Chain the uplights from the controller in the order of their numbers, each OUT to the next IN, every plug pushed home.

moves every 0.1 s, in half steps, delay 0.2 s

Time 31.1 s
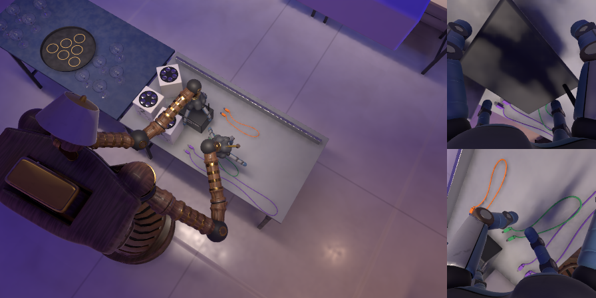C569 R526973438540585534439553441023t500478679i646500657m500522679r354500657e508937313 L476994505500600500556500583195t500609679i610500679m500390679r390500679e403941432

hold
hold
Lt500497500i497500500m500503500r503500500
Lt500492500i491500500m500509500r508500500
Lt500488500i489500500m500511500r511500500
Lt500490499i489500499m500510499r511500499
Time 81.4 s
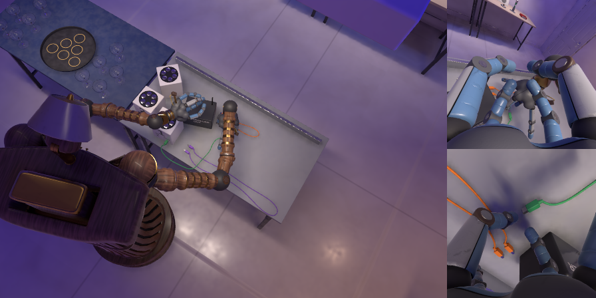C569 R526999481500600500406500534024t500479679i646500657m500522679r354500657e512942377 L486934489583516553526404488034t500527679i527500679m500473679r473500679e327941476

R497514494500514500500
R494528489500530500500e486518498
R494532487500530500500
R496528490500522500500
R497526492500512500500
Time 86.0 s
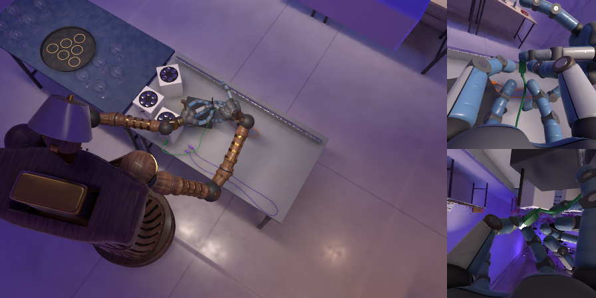C569 R511958501447552568417450474002t500490679i616500677m500512678r385500677e501956366 L498961492583515553525404487034t500527679i527500679m500473679r473500679e335950466

hold
hold
L498498500
L500498500502502498500
L510504498507506491500
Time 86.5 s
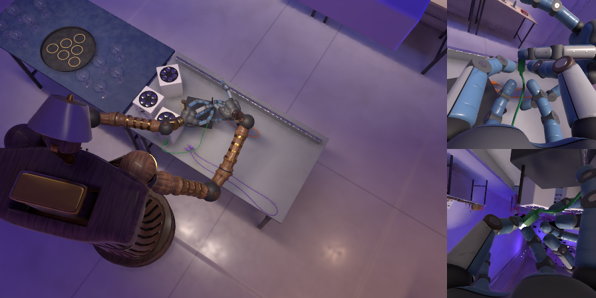C569 R511958501447551568418449474002t500490679i616500677m500512678r385500677e501956366 L497961492583515553525404487034t500527679i527500679m500473679r473500679e335950466

L518512499510510484500
L523516502511514480500
L521518505509514482500
L515518508504514489500
L512514508498512498500
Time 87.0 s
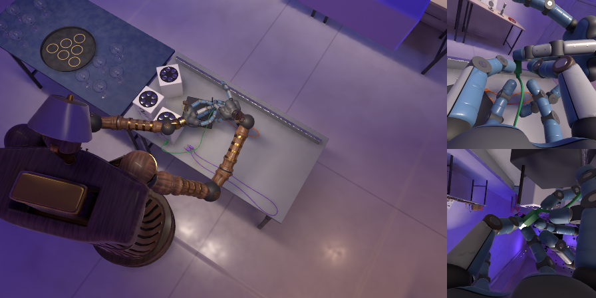C569 R511958501447551568418449474002t500490679i616500677m500512678r385500677e501956366 L503964493589500546511403478034t500527679i527500679m500473679r473500679e336956459

L508508509495506509500
L507502507496502515500
L504500501498500511500
L500500498499500504500r500499500
hold
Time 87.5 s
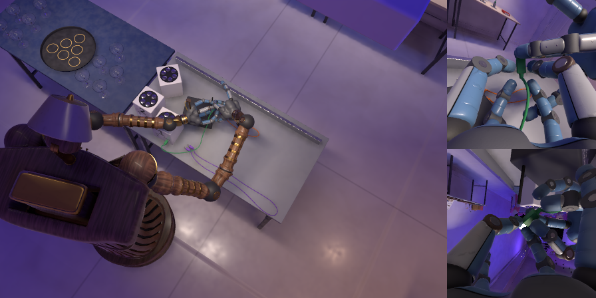C569 R511958501447551568418449474002t500490679i616499677m500512678r385500677e501956366 L506967495591506541516403480034t500527679i527500679m500473679r474501679e338950464

hold
L498498500500498500500t500496500i497500500m500504500r502499501
L498498500498496500500t500497499i497500499m500503499r502499500
L500500500498494502500t500494497i492500497m500508496r507499497
Rt500515491i499501500m500483490 L500500502500494502500t500497500i496500500m500503500r503500500
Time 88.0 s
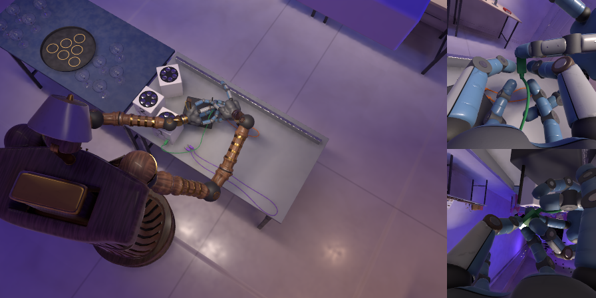C569 R510958501447551568418449474002t500490679i617499677m500512678r385500677e500956366 L506967495590507542516403482029t500525679i526500679m500476679r475500679e338950465

L498498500500496500500t500497499i497500499m500503499r503500499
Lt500495498i494500497m500506498r506500498
Lt500494497i491500495m500508496r508500496
Lt500496498i495501497m500503498r503500498
Li495502498m500501500r501500500
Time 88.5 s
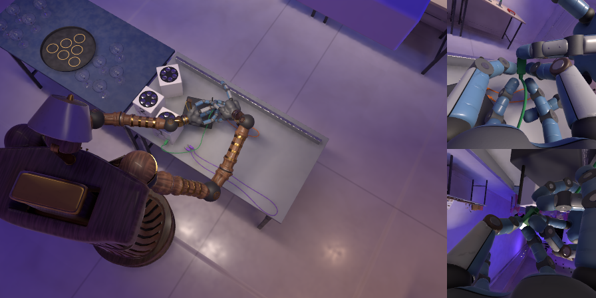C569 R510958501447551568418449474002t500490678i615500677m501512678r385500677e500956366 L506967496589508544518403482018t500522678i522499678m500484676r483500676e340949465

Lt500496498i493502497m500501500r501500500
Rm498482489 Lt500497499i495502498m500500501r500500501
Lm500499500r499500500
Lt500496498i494502497m500500499r500500499
Lt500497498i495502498m500499500r499500500
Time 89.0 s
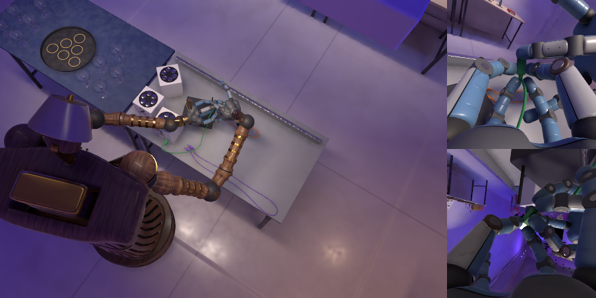C569 R510958501447551568418449474002t500490678i615500677m501512678r385500677e500956366 L507967496589508544518403482017t500522678i522499678m500485676r484500676e340949465

Rt500511493m498486492 Lt500496498i494502497m500501500r501500500
Rt500504498m499495498 Lt500495497i492502496m500502499r502500499
Rt500499500m500501500 Lt500496498i494502497m500501500r501500500
Rt500499500m500501500 Lt500495498i492502496m500501499r501500499
Rt500498499m500502499 Lt500497499i496503498m500498501r498500501
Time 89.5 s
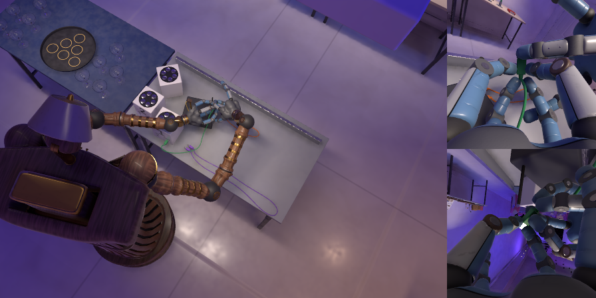C569 R510958501447551568418449474004t500489679i615500677m501513679r385500677e500956366 L507967496589508544518403482016t500521678i522499678m500485675r485500675e340949465

Rt500498499m500502499 Lt500498499
Rt500493500i506500497m500506500r494500497 Lt500497498i494504497m500500501r499500500
Rt500491500i516500491m499508500r484500491 Lm500501500
Ri517500491m499506501r483500491 Lr501500499
Ri516500490r484500490 Lt500496499r501500500
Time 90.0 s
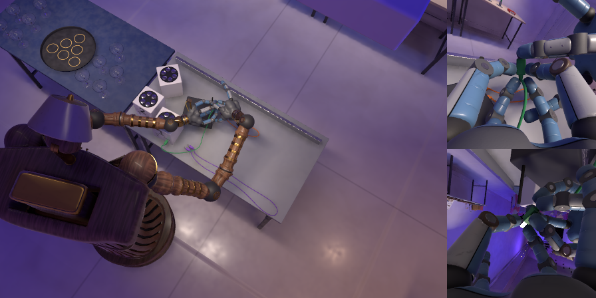C569 R511958501447551568418449474017t500482679i621500674m501519678r379500674e501956366 L506967496589508544518403482017t500521677i522499677m500484676r484500675e340949464

R499496496i514500491r486500491
R504492489i512500491r487500490 Li493504497m500501499r501500500
R509486482i509500493 L498498498t500496498m500502499
R512480476
R514480473i504500497r495500496 Lt500495497r501500499
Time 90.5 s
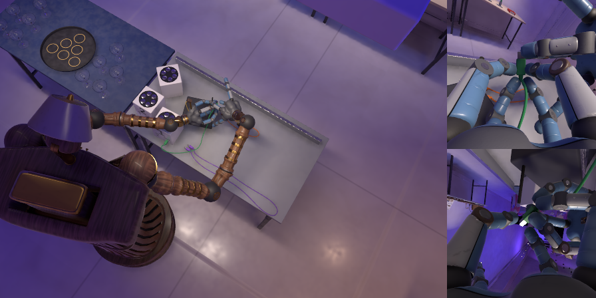C569 R512956499447551568418449474024t500478678i643500661m500522679r358500661e501956365 L507967496589508544518403482016t500521678i522498677m500485675r485500675e340949464

R512482478i502500498 Li492505496m500502499r502500499
R509484482r496500496
R504490489r499500499
Ri502500498
hold
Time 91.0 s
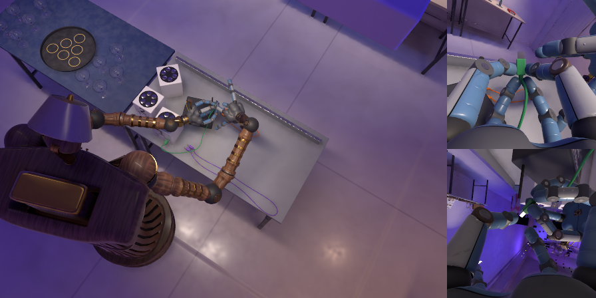C569 R516953494447551568418449474024t500478678i644500660m500522679r354500657e502954363 L507967496589508544518403482015t500521678i522498677m500486675r487500674e340949464

Ri503500497
L495496497500500502500
L485496482497498509500i492506496r500499500
L472498464494498515500
L458502444492496524500i492507496r501499499
R497494494 L450502431489496532500t500494497i490507495m500504498r503499499
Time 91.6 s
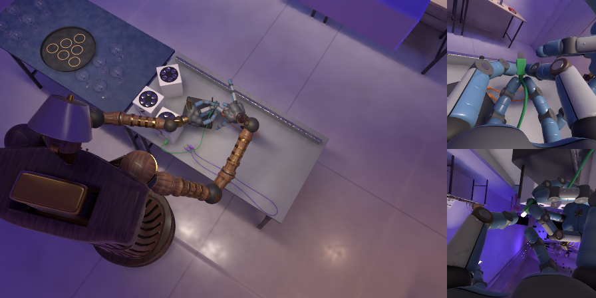C569 R516953494447551568418449474024t500478678i644500660m500522679r354500657e502954363 L505967493588513545522404484015t500521678i522499677m500486675r487500674e338947468

R503486483 L445504424488496537500t500493497i489507495m500505497r504500498
R502478477501498496500 L444506420488496538500t500492496i488507494m500505497r504500498e513460528
R465486496502492488500 L444506420488496538500t500491496i488501494m500506497r504500498
R424500521503486479500e496504511 L444504420488496538500
R401508539502482477500e493504521 L441504425488496538500
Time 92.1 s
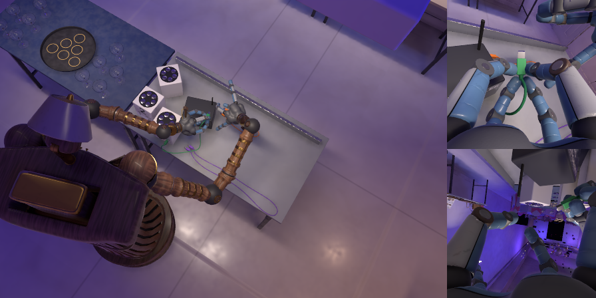C569 R516950492448552568417452473024t500478678i643500660m500522679r354500657e502955362 L491970474579542545549413495014t500521678i521499677m500487674r488500674e337937476

R398510544502482477500e494504527 L439506427488494538500
R398512544504482477500e493506532 L435508430488494537500
R401512541504482477500e496504535 L432510434490496534500
R399510541503482479500e498500539 L426510444491496534500
R397510542503482479500e501494544 L421512450491496532500
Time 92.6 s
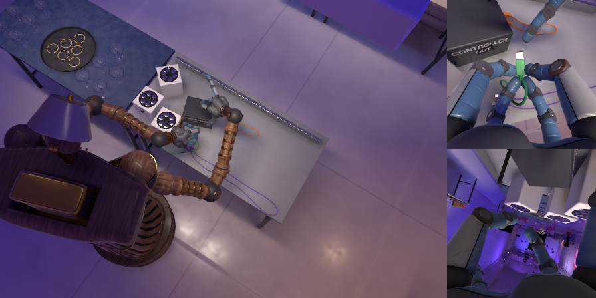C569 R489953502449561561414471457024t500478678i643500660m500522679r354500657e500956369 L474973453558570541575434507013t500519678i521497677m500487675r488500674e344932477

R397510542503482479500e502492548 L416514459490496528500
R399510541503482479500e503490552 L413516466492496526500
R399512541503480481500e504486558 L411518474494496523500
R399512541503480481500e502482562 L408520483493496521500
R400512543503480481500 L408522497495496519500
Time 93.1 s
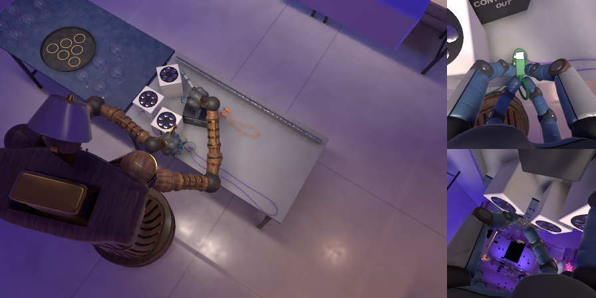C569 R462957513452569554420489442024t500478678i643500660m500522679r354500657e501953383 L452978441538585536588455513013t500519678i521497677m500487675r488500674e341934476

R399512541503478481500 L409524511496498515500
R399510541503478481500 L411526523498498511500
R399510541503480483500 L414526533
R399512541503478483500 L416526541e403504514
R401514541503478483500 L418526544t500495497i492503496m500502499r501500500e397500513
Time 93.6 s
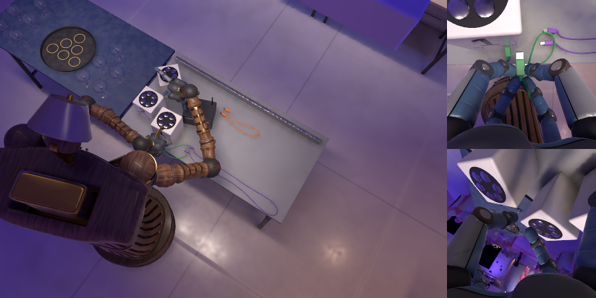C569 R434961524455577545433504426024t500478678i643500660m500522679r354500657e499947404 L427985443527590533593466516013t500519678i521497677m500487675r488500674e322937480

R411520537502480486500 L421528548e394492512
R428528528502484489500 L421528552e394484510
R458534515503492493500 L424530555e393478506
R487536504502498498500 L426534557e395474501
R500522498 L431538562e398470499
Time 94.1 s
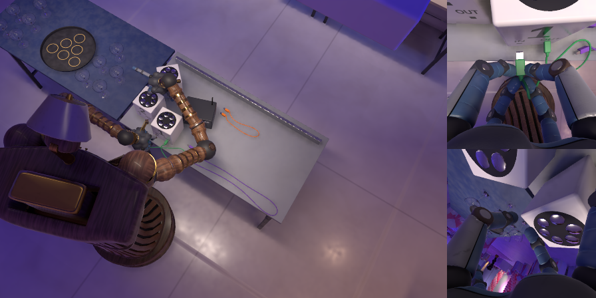C569 R411968533457582538449513415024t500478678i643500660m500522679r354500657e492941421 L405993456526590533593467517014t500520678i521497677m499486675r487500675e293934482

L434540568e404470494
L435542572e409468491
L437542571e419468489
L445538568e433470489
L456532564e450474490
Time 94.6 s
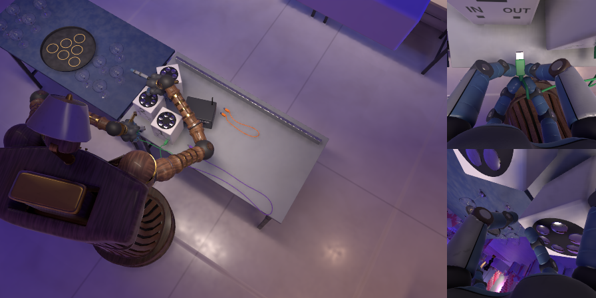C569 R410973533457582539449514415024t500478678i643500660m500522679r354500657e491943420 L386999474526591533593467517014t500520678i521497677m499486675r487500675e267926479

L476520553e475480498
L496510539e497488505
L509504529e510494509
L514500522e513496508
L510498512e511498506
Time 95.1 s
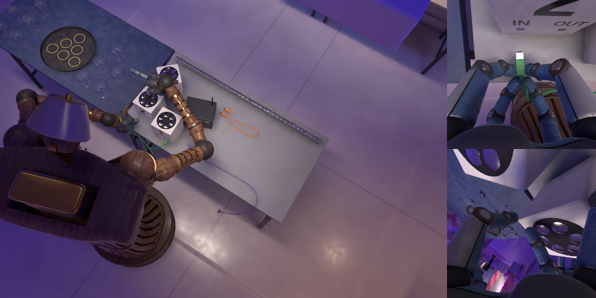C569 R410973533458582539449514415024t500478678i643500660m500522679r354500657e491943420 L378999489526591533593467517014t500520678i521497677m499486675r487500675e260922478

Le507500503
hold
L500496498
hold
hold
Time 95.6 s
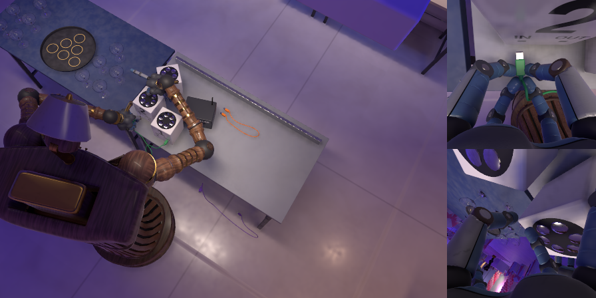C569 R410972533458582539449514415024t500478678i643500660m500522679r354500657e491943420 L380999492526591533593467517014t500520678i521497677m499486675r487500675e261922479

hold
hold
hold
R502498498 L502500498
hold
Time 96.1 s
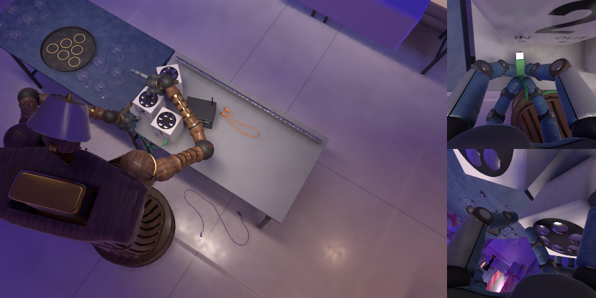C569 R410973533458582539449514415024t500478678i643500660m500522679r354500657e491943420 L380999492526591533593467517014t500520678i521497677m499486675r487500675e262922479

hold
hold
R499504496 L503498506502506500500
R499510496 L509498515502512500500
R500512498 L511498514500510500500
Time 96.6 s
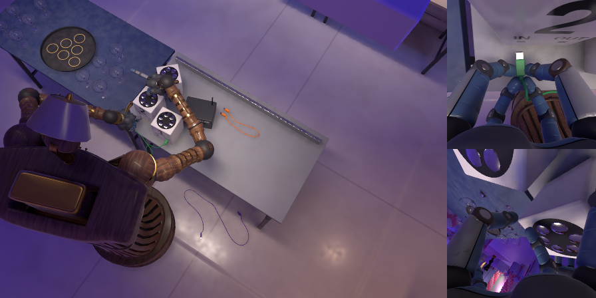C569 R410973533458582539449514415024t500478678i643500660m500522679r354500657e491943419 L381999492527590533593467515014t500520678i521497677m499486675r487500675e262921480

R500510498 L508498511
R500510498 L507500507
R500510498 L505498505
R500514500 L505498505
R498516500m503502501 L505500507
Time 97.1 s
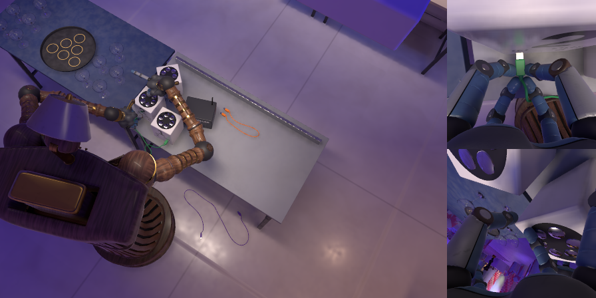C569 R411976533457582539449514415022t500478678i643500660m497520678r354500657e491945418 L383999495528591532594467511014t500520678i521497677m499486675r487500675e264918482

R498514502m505503502 L503500508
R499512504m506504503 Lt500494497i491504496m501504498r503500498
Rm507505504 Lt500493497i490505496m501506497r505500497
Rm508506505 Lt500492497i489505495m501507496r506500496
L501500504502500500500
Rm509507505 L498500502504500497500
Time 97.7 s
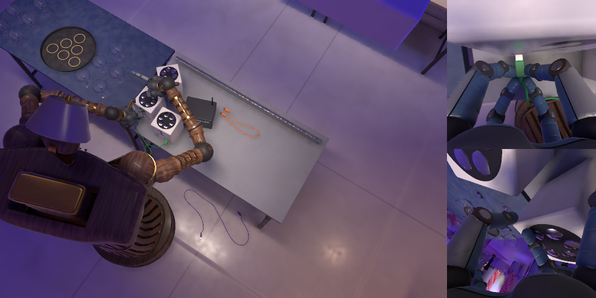C569 R411976532457582538449513415021t500478678i643500660m495519676r354500657e491945418 L383999496528591532594467511012t500518677i519495677m500486675r487500675e264918482

Rm510508505 L496500503507498495500r506500497
Rm511508505 L496502503509498494500
Rm512509505 L498500502507500495500
Rm513509505 L498500502506500497500
Rm514509505
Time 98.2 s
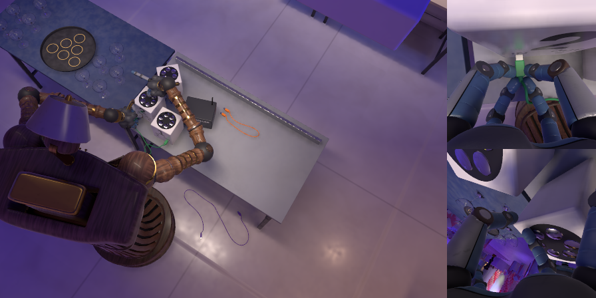C569 R411976532457582538449513415021t500478678i643500660m496519677r354500657e491945418 L383999496531588537593464509012t500518678i519495677m500487675r488500674e262921480

Rm515510505
hold
Rm516511506 L501498504
R498512502 L503498508
R498510502m517512506 L506498511e504504499
L507498515
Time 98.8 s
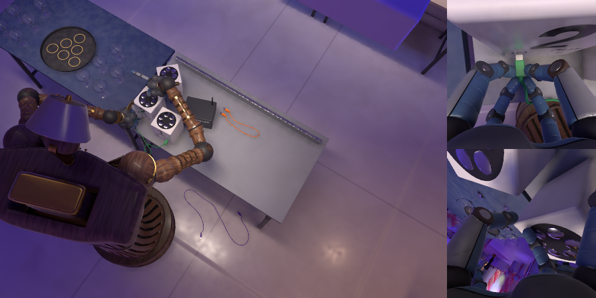C569 R410976533456581538449513415021t500478678i643500660m497520678r354500657e491945418 L383999496532587538592463508012t500518678i519495677m500487675r488500674e262921480

Rm516512505 L507498515
Rm516513505 L509498517
Rm516513504 L509498519
L510498521
Rm517514505 L510498523
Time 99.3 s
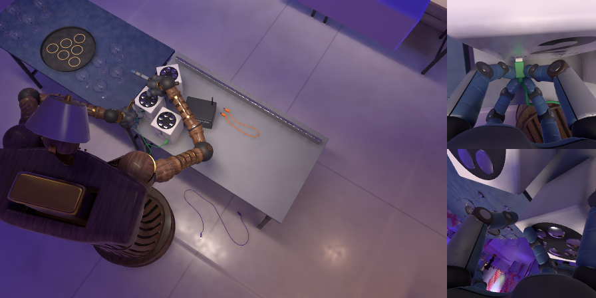C569 R410975533457581539449513415022t500478678i643500660m499520679r354500657e491945418 L385999497531587538593463508011t500516677i518493676m499485675r488499674e263921480

L510498523
Rm517515505
L502496512
Rm517515505 L499498506
Rm517515505 L497498505
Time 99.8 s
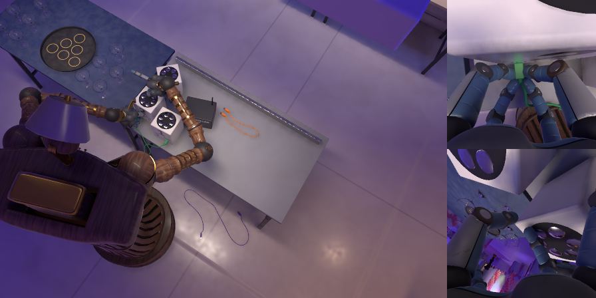C569 R410975533457581539449513415022t500478678i643500660m499520678r354500657e491945418 L385999499531587538593463508011t500516676i518492676m499485675r487499674e264921480

Rm517515505 L496498501
Rm518515505 L493496497
L493496495
L495498495
hold
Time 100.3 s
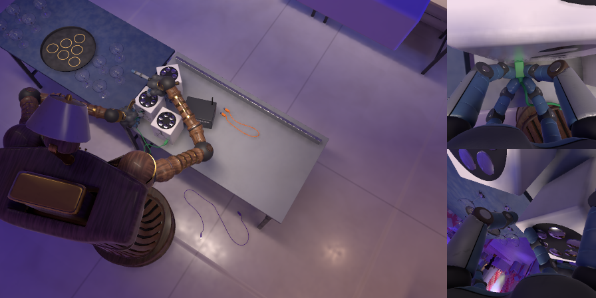C569 R411975533456581539449513415024t500478678i643500660m499522679r354500657e491945418 L385999498532587538592463508012t500518678i519494677m500486675r488501674e263921480

hold
R498498498m519515505 L500498500
R502480498 L500498502
R515468495499500494500 L500498502
R535464492497500494500m513509501e524466512 L500498502t500492496i489504495m499507497
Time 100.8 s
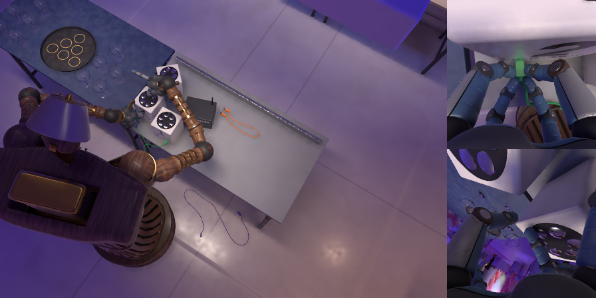C569 R410974533457581539449513415026t500478678i643500660m505524680r354500657e491944419 L385999498532587538592463508012t500518678i519495677m501487675r488501674e263921480

R560472492493500493500m499498499 Lt500496498i493504497m500503499r501499500
R578484491490500491500m488489497 Lt500503500i501504500m500494502r492499503
R586492492490502491500m486488497 L498498498t500508501i507504502m500488503r486499504
R589494487490502491500m488491497 Lt500509501i508504502m500487503r486499504
R588496481488502490500m492495498 L497498494t500507501i508505502m500491502
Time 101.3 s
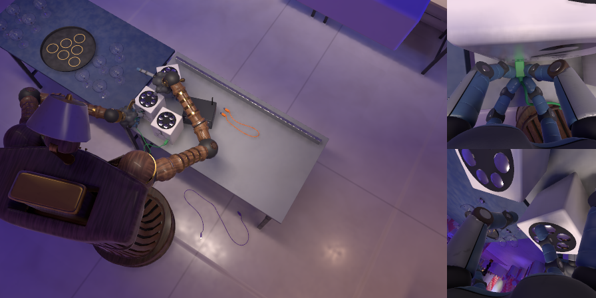C569 R426968532463586535449512415031t500478678i643500660m510529682r354500657e499936418 L385999498532587538592463508016t500520678i520494677m500484676r485500676e263921480

R587498475488502490500 L497496492t500503501i507505502r496500501
R586498469490502489500e532472483 L495480493t500500501i506506501
R590498467490502489500e533468480 L492462491t500499500i505505501
R592496468488502490500 L487446484e487476504
R595494476488502490500 L484434476i501500501e483472505
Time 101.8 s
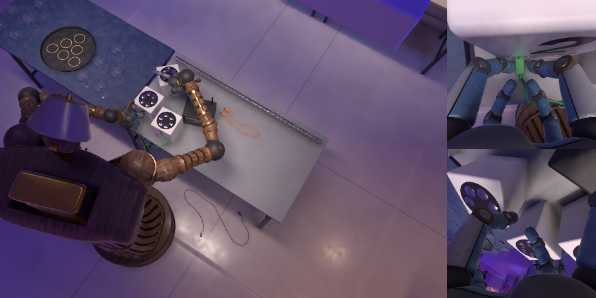C569 R451967527471592527448509415024t500478678i643500660m500522679r354500657e508929412 L384999497532587539592463508035t500527679i528501679m500473679r473500679e261919480

R595494486488502490500 L486420476i497498500e486462511
R599490498490502488500 L491410481i496497499e490458514
R595486508490502488500 L512406486501500496500i497498499
R592482517488504490500 L537410492502500489500
R591480523490504489500 L560420496506500485500
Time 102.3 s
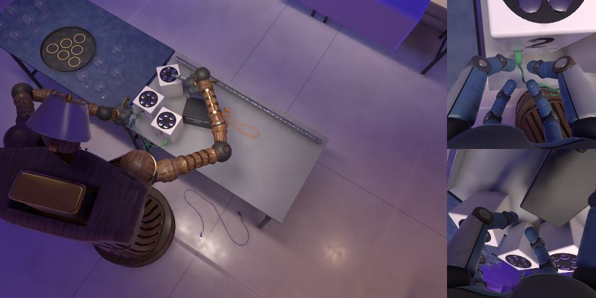C569 R479966523481596518447506415024t500478678i643500660m500522679r354500657e515919411 L381987492532586539592462508034t500527679i528501679m500473679r473500679e257910482

R593480523490502488500 L577432499507502483500
R594488515490502488500 L589448499509502478500e555524513
R596496506492502487500 L595460500510502476500e556538507
R597508498492502487500 L597472498510502476500e559544502
R594518492492504487500 L596478494510502474500e559546498
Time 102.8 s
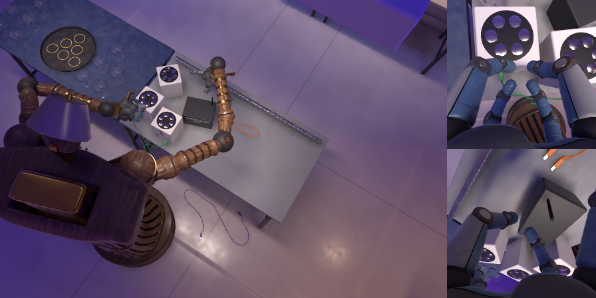C569 R505963529490599508446502416024t500478678i643500660m500522679r354500657e515906420 L402968492546578543585448505034t500527679i527500679m500473679r473500679e271912487

R585538486492504489500 L596482492510502474500e558552492
R572556484494502489500 L596484492510502474500
R552578483496500490500 L594484490511502472500
R530596483497500492500 L593484488511502472500
R508602487e479540508 L593482486512502474500e559552480
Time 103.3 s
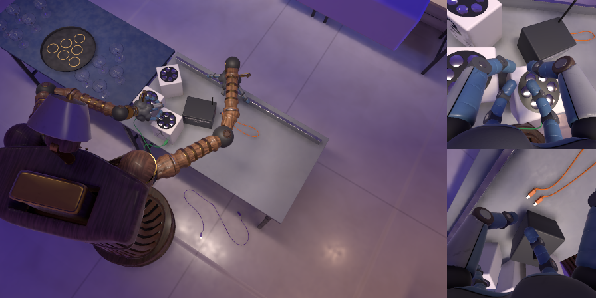C569 R530973527499600501444500417024t500478678i643500660m500522679r354500657e514905423 L430962492562562549571430498034t500527679i527500679m500473679r473500679e288924487

R493596493e477538510 L591482487512504474500e561552476
R489584496e476536512 L591480487510504474500
R491568497e476530516 L589478487510502474500
R496554499e477522518 L583478486510502474500
R498538498e480516515 L575480485510502476500
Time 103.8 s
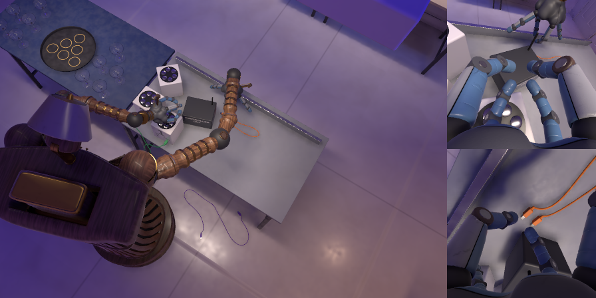C569 R532999525501600499444500417024t500478678i643500660m500522679r354500657e509915424 L457956491575541552554416489034t500527679i527500679m500473679r473500679e306936482

R495518497e488508512 L559484488507502481500
R495504497 L539488491506502487500
L517492495
R498496498 L504496499
hold
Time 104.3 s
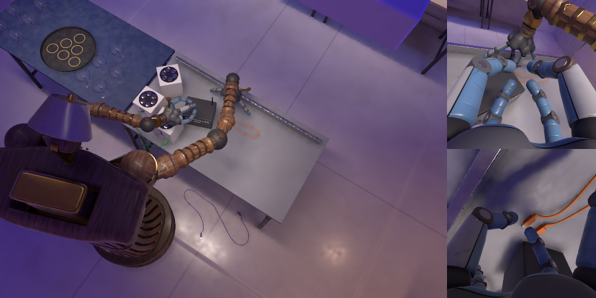C569 R532999525501600500444501417024t500478678i643500660m500522679r354500657e507917424 L474951489580526554540410483034t500527679i527500679m500473679r473500679e317941477

L498500498
hold
hold
L498498498500500498500
R495496497
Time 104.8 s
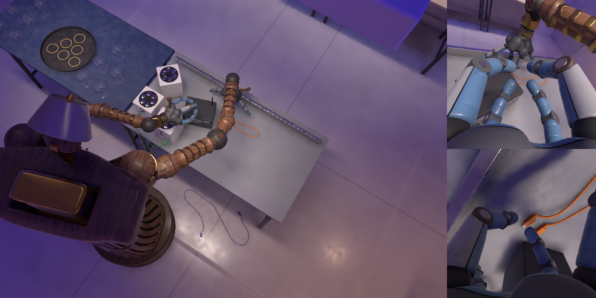C569 R532999526502600500444501417024t500478678i643500660m500522679r354500657e507917424 L474951489581525554540410482034t500527679i527500679m500473679r473500679e317941477

L496498499
hold
R498496498
hold
R500498490
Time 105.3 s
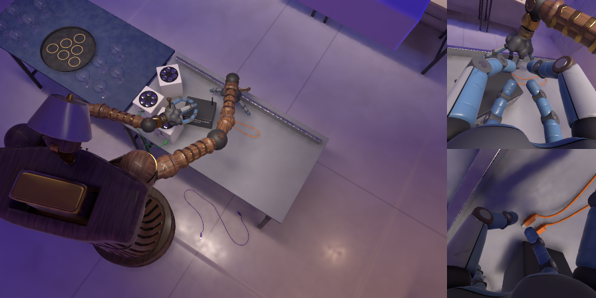C569 R531999525502600500444501417024t500478678i643500660m500522679r354500657e507917424 L474951489581524554539410482034t500527679i527500679m500473679r473500679e317942477

R506502475
R512504463500500502500
R514504461
R512506462
R510512464500500502500
R506518475
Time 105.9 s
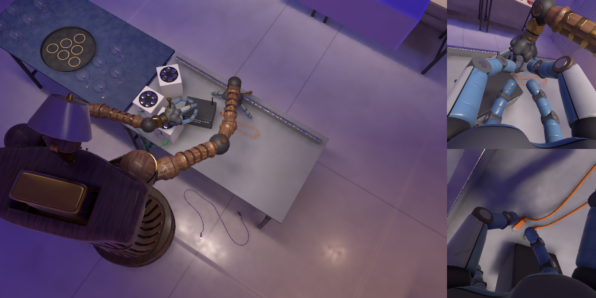C569 R535999518501600500444501417024t500478678i643500660m500522679r354500657e512920416 L474951489581524554539410482034t500527679i527500679m500473679r473500679e317942477

R502524488
R497530496
R496532499
R492524501
R487512506
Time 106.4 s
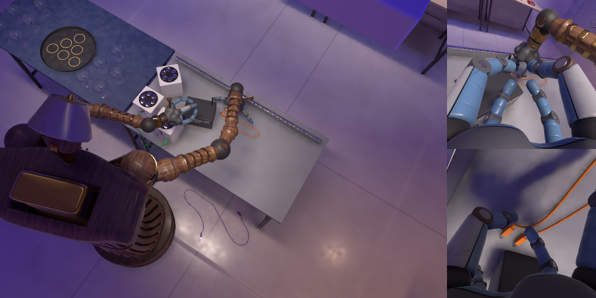C569 R536999514500600500444500417024t500478678i643500660m500522679r354500657e510924414 L474951489581524554539410482034t500527679i527500679m500473679r473500679e317942477

R481504509
R476504514
R474502516m497502501
R474502514m496503502
R474502514m495504502e489496520
